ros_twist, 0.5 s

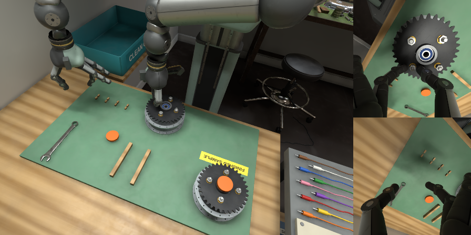R 466 -390 145, -1 0 -100, -64 77 0, 58, tips 0 -39 145, 23 103 129, 0 37 146, -23 101 131. L 382 -136 103, 0 0 -100, 82 57 0, 17, tips 0 18 145, 23 -102 130, 0 -17 146, -23 -103 129. Base. Camera 869 65 626, -64 -15 -76, -34 94 10

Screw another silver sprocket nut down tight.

right_twist: {linear: {x: 0.000, y: -0.001, z: 0.000}, angular: {x: 0.00, y: 0.00, z: 0.00}}
right_gripper: {position: 0.058}
right_thumb: {thumb_x: 0.000, thumb_y: 0.000, thumb_z: 0.000}
right_index: {index_x: 0.000, index_y: 0.000, index_z: 0.000}
right_middle: {middle_x: 0.000, middle_y: 0.000, middle_z: 0.000}
right_ring: {ring_x: 0.000, ring_y: 0.000, ring_z: 0.000}
left_twist: {linear: {x: 0.001, y: 0.001, z: -0.005}, angular: {x: 0.00, y: 0.00, z: 0.09}}
left_gripper: {position: 0.000}
left_thumb: {thumb_x: 0.000, thumb_y: -0.011, thumb_z: -0.004}
left_index: {index_x: 0.000, index_y: 0.007, index_z: 0.007}
left_middle: {middle_x: 0.000, middle_y: 0.017, middle_z: -0.006}
left_ring: {ring_x: 0.000, ring_y: 0.005, ring_z: 0.006}
cmd_vel: {linear: {x: 0.000, y: 0.000}, angular: {z: 0.000}}
